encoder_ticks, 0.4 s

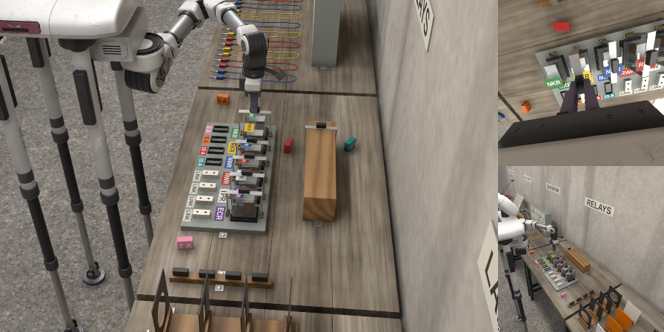R joints -73 103 76 133 71 91 118, 572 22 183, 0 -1 -100, 0 -100 1, 13. Torso joints 672. Base. Camera 731 -1653 1312, -8 77 -63, 100 10 -1
1214,3214,2915,3567,2857,3082,3390,13,672,0,0,2048

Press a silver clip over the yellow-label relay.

1218,3186,2983,3589,2925,3048,3378,0,672,0,0,2048
